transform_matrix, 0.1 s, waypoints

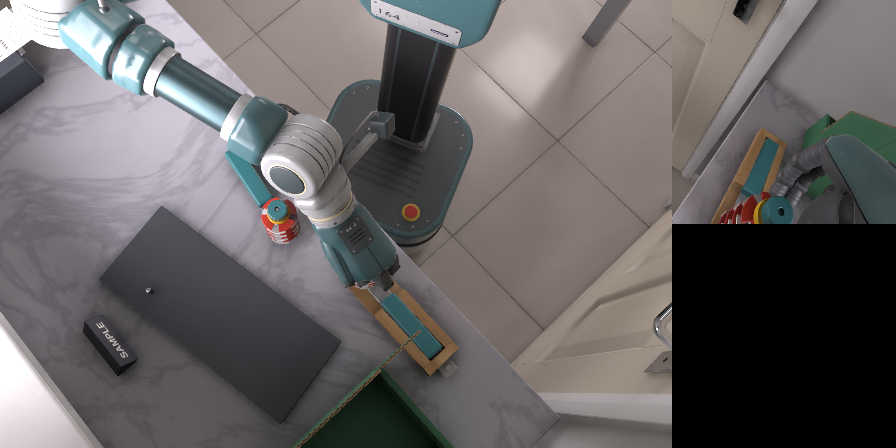R 434 84 137, -1 1 -100, 47 88 0, 20, tips 15 30 124, 24 65 125, 6 65 125, -10 40 64, -21 39 58. Camera 609 119 981, -23 -11 -97, -40 92 -1
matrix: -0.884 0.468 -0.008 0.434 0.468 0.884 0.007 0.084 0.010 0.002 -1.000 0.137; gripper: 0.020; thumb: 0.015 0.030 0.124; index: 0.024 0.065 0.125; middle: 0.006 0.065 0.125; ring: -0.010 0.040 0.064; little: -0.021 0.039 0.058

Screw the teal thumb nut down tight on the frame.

matrix: -0.687 0.726 -0.012 0.435 0.726 0.687 0.010 0.084 0.016 -0.002 -1.000 0.136; gripper: 0.005; thumb: 0.016 0.039 0.121; index: 0.023 0.062 0.124; middle: 0.006 0.063 0.123; ring: -0.010 0.040 0.061; little: -0.020 0.039 0.056
